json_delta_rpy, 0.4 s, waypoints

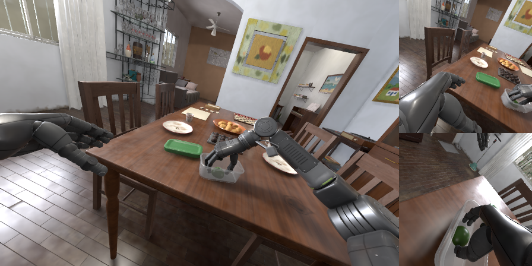R 600 -377 23, 5 -2 -100, 44 90 1, 54, tips 15 12 124, 24 82 125, 6 82 125, -10 41 66, -21 39 62. L 599 -28 143, -3 -82 -57, -100 4 0, 96, tips 16 12 123, 21 -105 124, 4 -106 125, -13 -107 122, -28 -105 102. Camera 321 -49 327, 75 -53 -39, -47 -85 24

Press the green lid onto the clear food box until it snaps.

{"right": {"position": {"x": -0.1, "y": -0.1, "z": 60.0}, "rotation": {"roll": 0.0, "pitch": 0.4, "yaw": 0.0}, "grip": 0.57, "thumb": {"thumb_x": 0.0, "thumb_y": -0.7, "thumb_z": 0.0}, "index": {"index_x": 0.0, "index_y": 0.3, "index_z": 0.0}, "middle": {"middle_x": 0.0, "middle_y": 0.3, "middle_z": 0.0}, "ring": {"ring_x": -0.1, "ring_y": 0.0, "ring_z": 0.1}, "little": {"little_x": 0.1, "little_y": 0.7, "little_z": -1.7}}, "left": {"position": {"x": -0.3, "y": 0.4, "z": 0.8}, "rotation": {"roll": -0.1, "pitch": 0.0, "yaw": 0.0}, "thumb": {"thumb_x": 0.0, "thumb_y": 0.1, "thumb_z": 0.0}, "index": {"index_x": 0.3, "index_y": -1.0, "index_z": -0.4}, "middle": {"middle_x": 0.1, "middle_y": -0.6, "middle_z": -0.3}, "ring": {"ring_x": 0.0, "ring_y": -0.2, "ring_z": -0.1}, "little": {"little_x": 0.0, "little_y": -0.2, "little_z": 0.2}}}
